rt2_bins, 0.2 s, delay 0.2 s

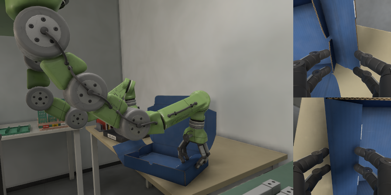R 601 -144 57, -5 14 -99, -36 92 15, 46, tips 18 -31 147, 18 31 147, -18 31 147, -18 -31 146. L 510 194 125, 9 -7 -99, -16 98 -9, 43, tips 18 30 146, 18 -30 147, -18 -30 147, -18 30 147. Base. Camera 58 -739 388, 49 87 -7, 87 -50 -4

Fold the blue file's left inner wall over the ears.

0 128 128 128 128 128 128 166 128 128 128 128 126 127 128 127 127 128 128 128 119 144 127 121 129 139 167 128 128 128 128 128 128 128 128 128 128 128 128 128 128 128
